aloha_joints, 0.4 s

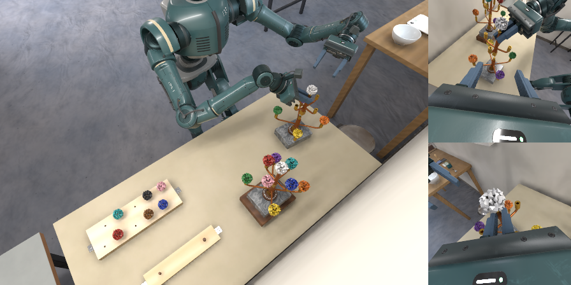R joints 64 16 -52 97 -133 64 17, 576 63 245, 58 63 -52, 73 -68 0, 10. L joints 53 33 -10 82 -83 99 -48, 538 208 270, 14 -86 -49, -99 -16 1, 70. Torso joints 377. Base. Camera 834 -591 945, -42 33 -85, 65 76 -3
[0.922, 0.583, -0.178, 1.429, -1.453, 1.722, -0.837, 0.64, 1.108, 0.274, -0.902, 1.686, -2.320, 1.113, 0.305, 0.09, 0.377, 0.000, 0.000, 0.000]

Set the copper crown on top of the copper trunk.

[0.922, 0.583, -0.178, 1.430, -1.453, 1.723, -0.837, 0.64, 1.092, 0.281, -0.907, 1.686, -2.318, 1.095, 0.293, 0.00, 0.377, 0.000, 0.000, 0.000]
